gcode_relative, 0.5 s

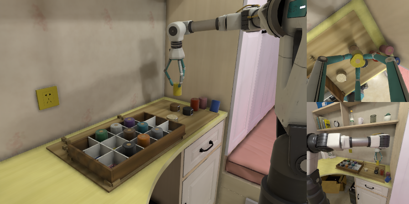R 404 -686 170, -4 -10 -99, -100 -4 5, 39, tips 0 -27 199, 21 13 199, -23 13 200. Base. Camera 199 515 494, 26 -91 -34, -96 -28 0

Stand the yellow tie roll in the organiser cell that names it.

G91 G1 X30.6 Y113.5 Z-0.4 A0.0 B0.0 C0.0 S36.8
M100 (index) 1.1 -0.6 0.2
